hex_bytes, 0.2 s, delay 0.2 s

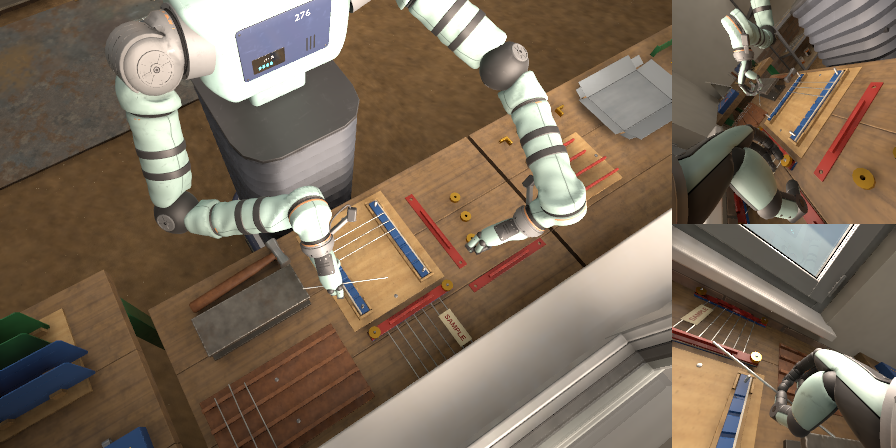R 7 906 287, 20 98 3, 13 0 -99, 0, tips 14 33 90, 16 43 92, 5 37 53. L 320 903 372, 0 100 0, 94 0 33, 19, tips 14 -17 91, 14 -61 92, 5 -36 62. Base. Camera 1001, 0 90 43, 100 0 0

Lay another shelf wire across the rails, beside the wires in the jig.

9546C188385682C63DFFF800800800800800800800800800800800800800800800C3D800800800800800800800800800800800800
